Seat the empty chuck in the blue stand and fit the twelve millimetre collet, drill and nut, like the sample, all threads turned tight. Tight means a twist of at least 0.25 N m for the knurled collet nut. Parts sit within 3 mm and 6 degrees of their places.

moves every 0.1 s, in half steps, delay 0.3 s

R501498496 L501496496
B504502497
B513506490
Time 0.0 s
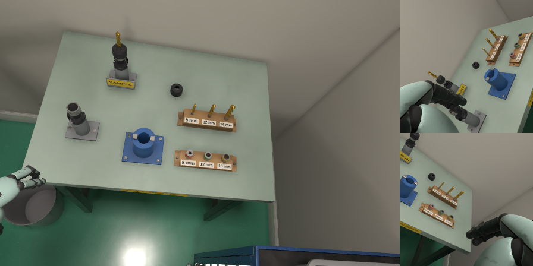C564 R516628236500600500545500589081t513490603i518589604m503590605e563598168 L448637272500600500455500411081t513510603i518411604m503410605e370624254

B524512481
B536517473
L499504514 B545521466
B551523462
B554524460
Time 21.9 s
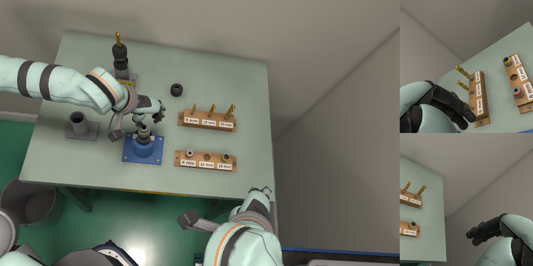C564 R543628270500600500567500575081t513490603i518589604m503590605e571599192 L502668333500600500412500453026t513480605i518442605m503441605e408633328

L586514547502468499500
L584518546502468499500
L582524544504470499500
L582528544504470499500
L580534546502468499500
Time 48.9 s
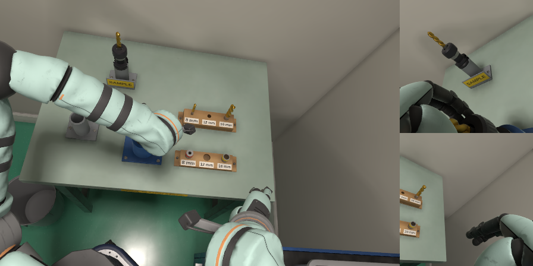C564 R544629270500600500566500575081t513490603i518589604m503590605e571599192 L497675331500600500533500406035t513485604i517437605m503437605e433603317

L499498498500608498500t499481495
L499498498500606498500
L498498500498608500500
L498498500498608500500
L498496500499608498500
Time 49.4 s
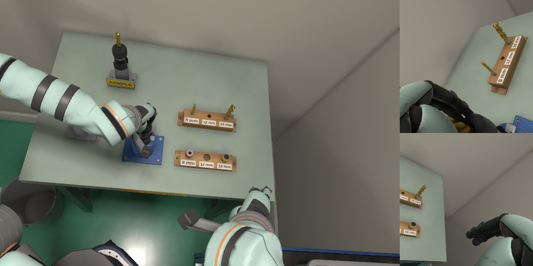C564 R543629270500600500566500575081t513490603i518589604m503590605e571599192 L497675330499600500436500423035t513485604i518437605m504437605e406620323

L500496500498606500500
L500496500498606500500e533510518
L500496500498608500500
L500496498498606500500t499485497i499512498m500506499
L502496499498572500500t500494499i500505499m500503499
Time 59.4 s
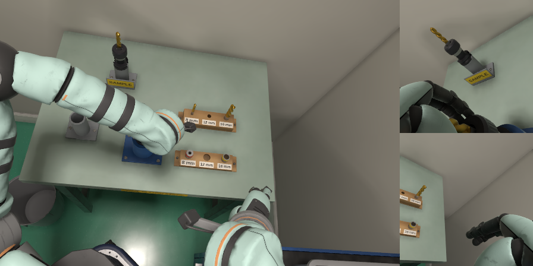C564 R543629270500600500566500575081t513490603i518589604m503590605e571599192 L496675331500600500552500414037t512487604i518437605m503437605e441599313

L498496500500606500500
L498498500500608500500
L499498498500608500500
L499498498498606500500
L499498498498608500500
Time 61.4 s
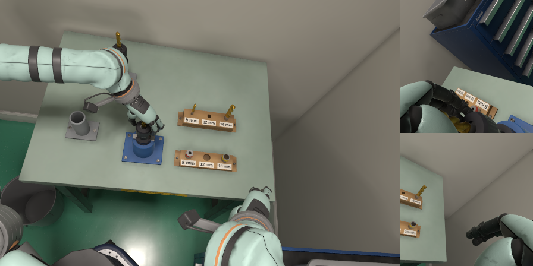C564 R543628270500600500566500575081t513490603i518589604m503590605e571599192 L496676331499600501404499528040t515487604i518433605m503435605e404626325

L501496494500390498500i500501500
L501496496502390499500
L502496499502390500500t499500500e596440496
L503496497502390500500
L500496498502390500500t499498500i500502500m500502500
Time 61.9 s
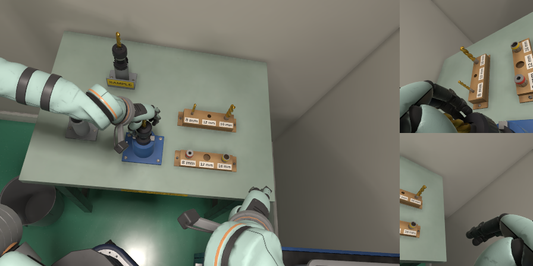C564 R543629270500600500567500575081t513490603i518589604m503590605e571598192 L496676330500600499427499432046t514490604i518431605m503432605e405619322

L499496498501392502500t499495500i500505500m500505500
L499496498501394502500i500505500
L500494498504428501500t500495500i500505500m500505500
L500494498504472501500t500501500i500505500m500505500
Lt501495499i500504499m501502499
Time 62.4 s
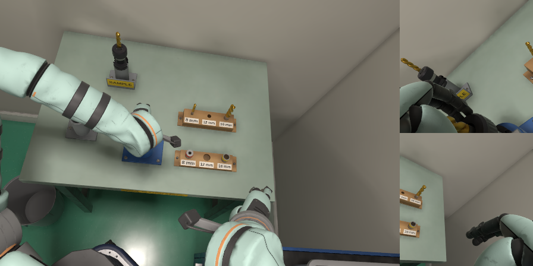C564 R543629270500600500566500575081t513490603i518589604m503590605e571598192 L496676330501600499531499405040t513488604i518434605m503435605e438601315

L497496497500498502500t501487498i499508499m501504499
Lt502479496i499511498m500506498
Lt502481496
L499496498500502500500t501485497i500509498m500505498
L497496497500538500500t501488498
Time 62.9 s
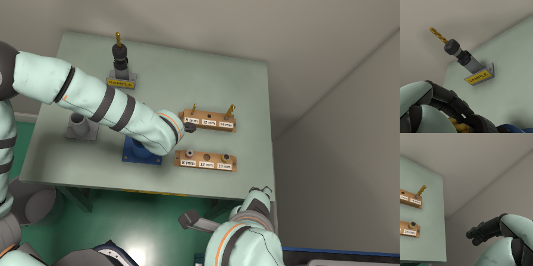C564 R543629270500600500566500575081t513490603i518589604m503590605e571598192 L496676331500600500552500414036t513486604i518437605m504437605e442599313

L497496497500582500500
L497496497500602498500t500487497
L499496498500606498500t500484497i499511498m500506499
L499498498500606500500t500482496i499512498
L499496498500608500500t500481496m500507499
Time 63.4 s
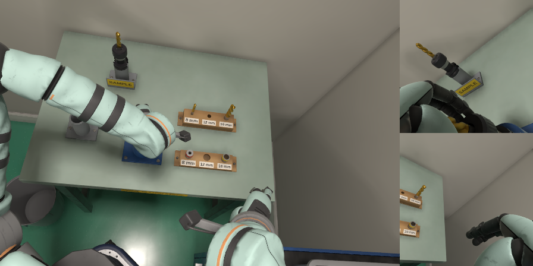C564 R544629270500600500566500575081t513490603i518589604m503590605e571599192 L497676330499600500523500403036t514485604i518436605m503437605e434602317

L498496500498608500500i500513497
L498496500498608500500m501507498
L498498500499608498500
L498498500499608498500
L498496500500608500500
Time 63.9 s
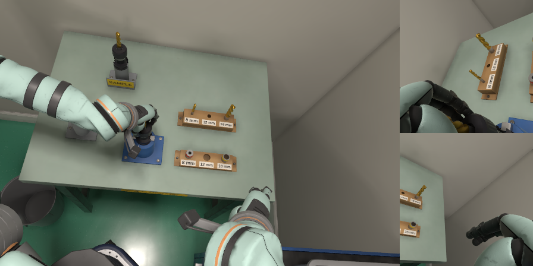C564 R543629270500600500566500575081t513490603i518589604m503590605e571599192 L496676330499600500429499430035t513485604i518437605m503437605e407619323

L500496500498608500500e532516520
L500496500496606499500
L500496498498604500500t499484497i499511498m500506499
L500496498499572498500t499493499i500505499m500502499
Lt500501500i500499500m500499500
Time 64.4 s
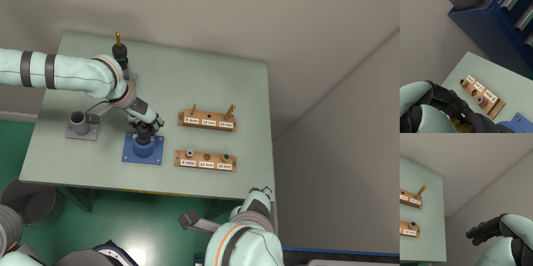C564 R543629270500600500566500575081t513490603i518589604m503590605e571599192 L496676330499600501407499536035t514484604i518436605m503437605e406627326

L501496496500470502500t500501500i500499500m500499500e489490493
L500496498500420502500t500502500i500499500m500499500
L499496498500398500500t500502500i500498500m500498500
L499496496500392498500t500503500i500496500m500496500
L499496496500392498500t500503500
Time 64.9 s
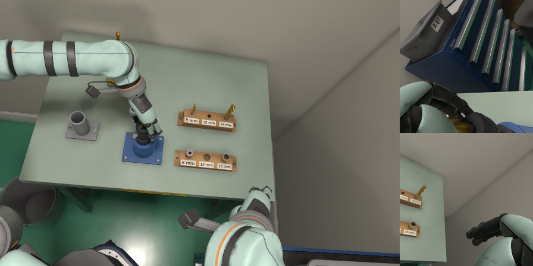C564 R543629270500600500566500575081t513490603i518589604m503590605e571599192 L496676331499600501417499555039t513487605i518435605m503436605e407627326

L501496496500392498500i500498500e498474489
L503496497500392498500i500501500
L503496497500392498500t499501500
L502498499502390500500e575452503
L502496499502390500500i499500500
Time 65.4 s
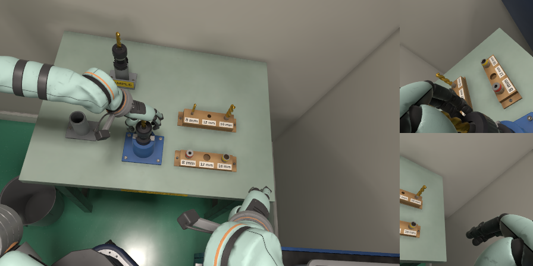C564 R543628270500600500567500575081t513490603i518589604m503590605e571599192 L496676330499600500406499467046t514489605i518431605m503432605e401623322

L501494496502390500500
L500494498501392502500t500498500i500502500m500502500e616432470
L499496498503392503500t500495500i500505500m500505500
L499496498503394503500i500505500m500505500
L499494498501428502500t500495500i500505500m500505500
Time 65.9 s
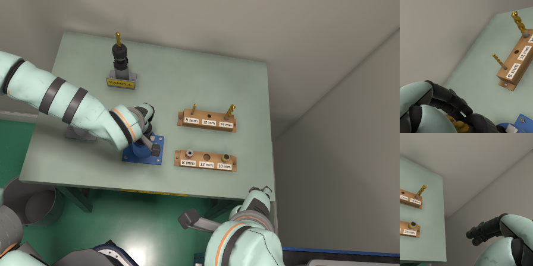C564 R543629270500600500566500575081t513490603i518589604m503590605e571599192 L497676330501600499481499402046t513490605i518432605m503432605e421610321

L499494498501472502500t500501500i500499500m500505500
Lt500495499i500504499m500502499
Lt501487498i500509499m500505499
Lt502479496i499513498m500507498
hold
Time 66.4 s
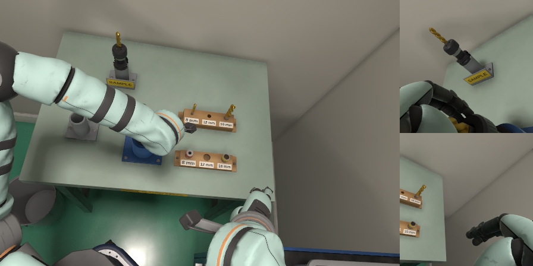C564 R544629270500600500566500575081t513490603i518589604m503590605e571599192 L497676331500600500552500414038t513486605i518435605m503436606e441598312

L499498498500516500500t501479495i499514497m501509498
L499498498500558500500
L499498498500594500500
L498498500498606500500t500480495
L498498500498608500500
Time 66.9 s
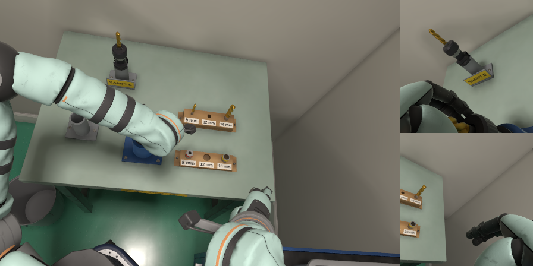C564 R544629270500600500566500575081t513490603i518589604m503590605e571599192 L497676330500600500547500412035t514484605i518437605m503437605e441599313

L499498498500608498500
L499498498500608498500
L498498500498608500500
L498498500498608500500
L498498500499608498500
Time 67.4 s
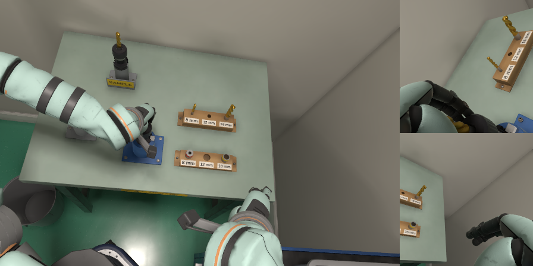C564 R543628270500600500566500575081t513490603i518589604m503590605e571599192 L497676330499600500453500412035t513485605i518437605m504437606e414614322

L498498500499608498500
L500498500498606500500
L500498500498606500500
L500498500498608500500e561512527
L502498500498592500500t499487498i500508499m500505499
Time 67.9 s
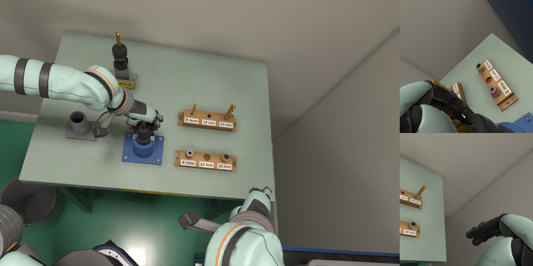C564 R543629270500600500566500575081t513490603i518589604m503590605e571599192 L496676330499600501400499506035t514484605i518437605m504437606e402626324

L502498499498550500500t500498500i500502500m500501500
L500498498500498500500t500501500i500499500m500499500
L499498498500444500500t499501500i500498500m500498500
L499498498500406500500t499501500i500498500m500498500
L499496498500394500500t500502500i499498500m500497500
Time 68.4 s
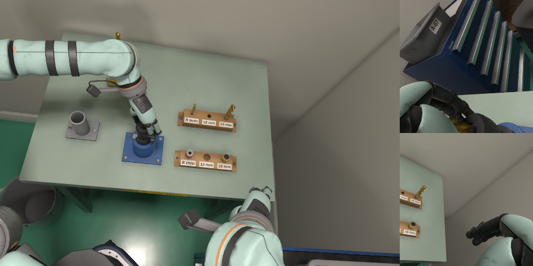C564 R543629270500600500566500575081t513490603i518589604m503590605e571599192 L496676330500600500429500570037t515486605i518436606m503437606e411628328

L499494496500392500500t500504500i499496500m500495500
L501496496500392498500t499503500m500497500
L503496497500392498500i500499500e512470493
L503496497500390498500
L500496498502390499500
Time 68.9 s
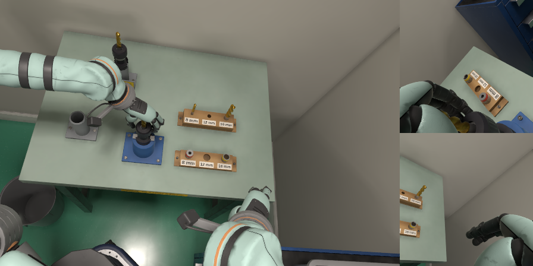C564 R543628270500600500566500575081t513490603i518589604m503590605e571599192 L496676331499600500400499498043t514488605i518432606m503433606e401625323

L500496498502392500500
L503494497502392500500e603436489
L501494496502390500500
L500494498503390503500t500495500i500504500m500505500
L500496498503390503500i500505500
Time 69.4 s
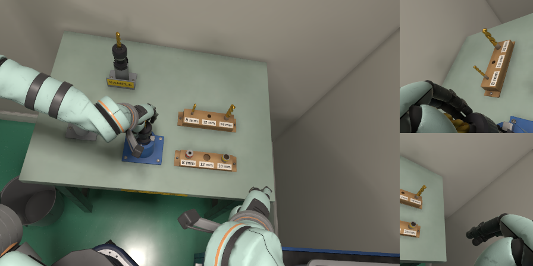C564 R543629270500600500567500575081t513490603i518589604m503590605e571599192 L496676331500600499451499413046t513490605i518431606m503431606e412615323

L499496498501408502500i500505500m500506500
L499494498501452502500t500500499i500506500m500506500
L499494498502486500500t500497499i500502499m500502499
Lt501489498i500507499m500504498
Lt501481496i500510497m500506497
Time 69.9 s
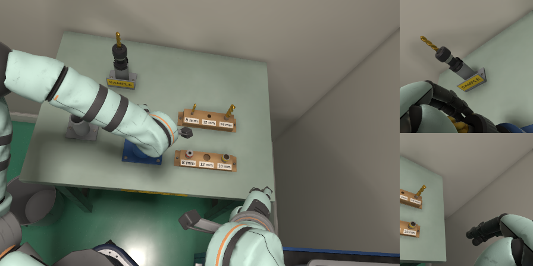C564 R544629270500600500566500575081t513490603i518589604m503590605e571599192 L497676330500600500550500413038t513486605i518435606m503435606e441599312

L499496498500518502500t501479496i499512498m500507498
L499498498500560502500t501479495i499513497m500508498
L499496498500594500500
L497496497500604498500
L496498499500606498500
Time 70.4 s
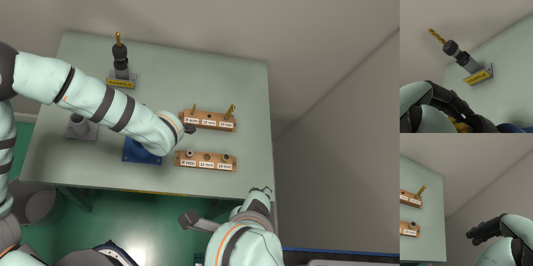C564 R544629270500600500566500575081t513490603i518589604m503590605e571599192 L497676330499600500541500409035t513484604i518437605m503437605e437601315

L499498498500608500500
L499496498500608500500
L498496500498608500500
L498498500498608500500
L498496500499608498500t499480495m501508498
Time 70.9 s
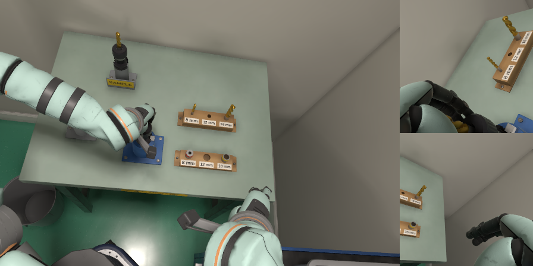C564 R543628270500600500566500575081t513490603i518589604m503590605e571599192 L497676330499600500453500412034t514484604i518437605m503437605e414615323

L498496500499606498500
L500496500498606500500
L500496500498608500500e544512523
L500496500498608500500
L500496498498590500500t499488498i500509499m501505499
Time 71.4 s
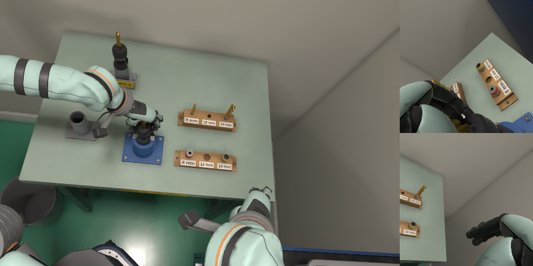C564 R543629270500600500566500575081t513490603i518589604m503590605e571599192 L496676330499600501400499495034t514484604i518437605m503437605e401625323

L502496499498550500500t500498500i500502500m500501500
L500496498498502500500t500501500i500499500m500499500
L500496498500450500500t499501500i500499500m500498500
L500496498500418500500t499501500i499498500m500498500
L499496498500408500500t500502500i499498500m500497500
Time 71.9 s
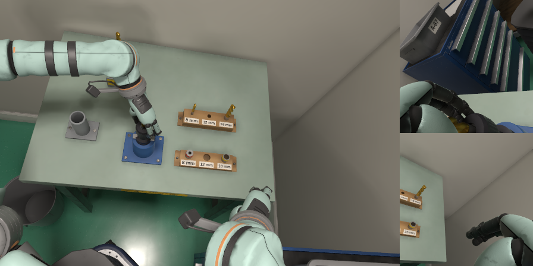C564 R543629270500600500566500575081t513490603i518589604m503590605e571599192 L496676331500600501430500571036t515485604i518436605m503437606e412629328

L499496496500406500500t500505500i499496500m500496500e468478478
L501496496500406500500t499504500i500496500
L501496496500406498500t499502500i500498500
L501498496500406498500i500501500
L501498496500406498500
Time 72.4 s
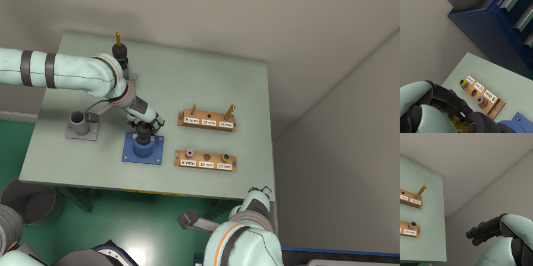C564 R543628270500600500566500575081t513490603i518589604m503590605e571599192 L496676331499600501400499508043t514488605i518432606m503433606e402625323

L501496496500406500500
L501496496500406500500e572454501
L500496498502406500500
L500496498502406500500t500495500i500504500m500505500
L500496498501404502500i500505500
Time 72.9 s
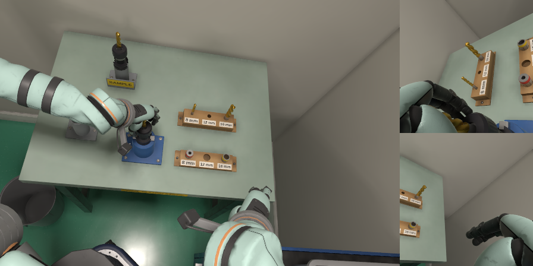C564 R543628270500600500566500575081t513490603i518589604m503590605e571599192 L496676330500600499431499427046t513490605i518431606m503431606e407619322

L500496498503420503500t500495500i500505500m500506500
L500494498503458503500t500496500i500506500m500506500
Lt500499500i500502500m500501500
L497496497500498500500t501491499i500506499m501503499
Lt501483497i500511498m501506498
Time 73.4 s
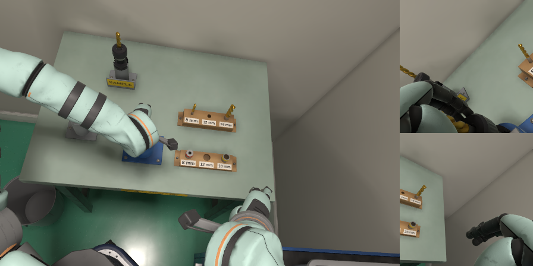C564 R543629270500600500566500575081t513490603i518589604m503590605e571599192 L497676330501600500510500400038t513487605i518435606m503436606e429605318

Lt502479495i499513497m500507497
L499496498502516500500t502479495i499514497m500507498
L499498498500560500500t502478494i499516496m500510497
L497496497500586500500
L496496499500574500500
